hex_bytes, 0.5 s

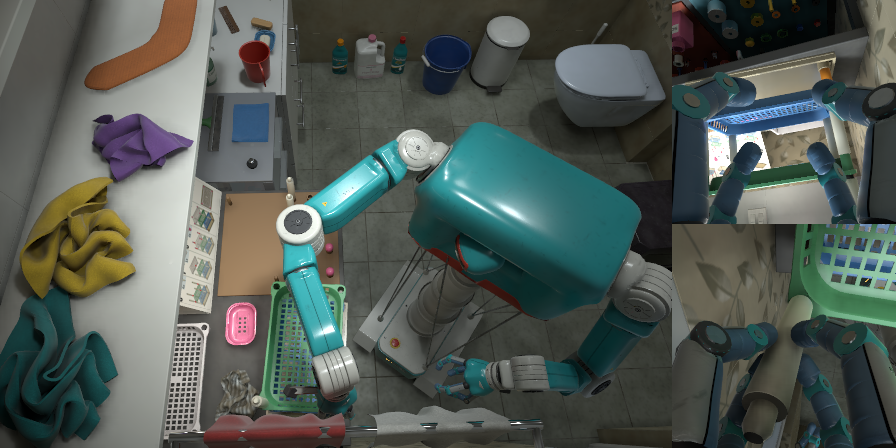R 14 998 35, 2 97 -23, 68 15 71, 17, tips 0 -15 122, 15 0 123, 0 16 123, -15 0 123. L 286 1120 98, -65 76 1, 39 34 -85, 50, tips 0 32 123, 32 0 123, 0 -32 123, -32 0 123. Base. Camera 1316, 1 91 42, 100 -1 0

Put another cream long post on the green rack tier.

804809822800800800FB88008127FA7E28007E88067EE7F48168007E9800800800800800800998800800800800800800800800800800800800800800800
